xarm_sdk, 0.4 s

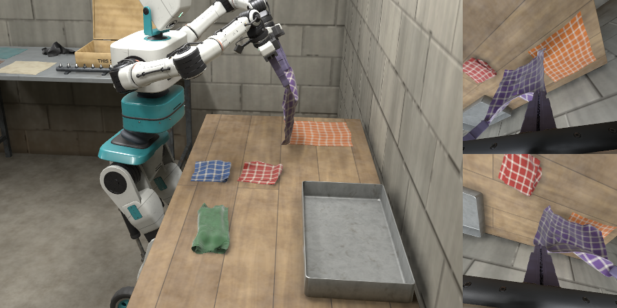R 568 -37 306, 47 19 -86, -38 93 0, 2. L 530 167 305, 50 -16 -85, 30 95 0, 2. Base. Camera 914 -1910 876, -25 88 -41, 96 28 0
right.set_servo_cartesian([568.0, -36.5, 306.1, 179.8, 30.3, -157.9])
right.set_gripper_position(14)
left.set_servo_cartesian([530.3, 167.0, 305.0, -179.7, 31.9, 162.5])
left.set_gripper_position(14)
base.move(0.0, 0.0, 0.0)

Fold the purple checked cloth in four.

right.set_servo_cartesian([558.9, -36.0, 297.2, 179.7, 29.8, -157.5])
right.set_gripper_position(34)
left.set_servo_cartesian([521.5, 171.6, 297.1, -180.2, 31.7, 161.7])
left.set_gripper_position(0)
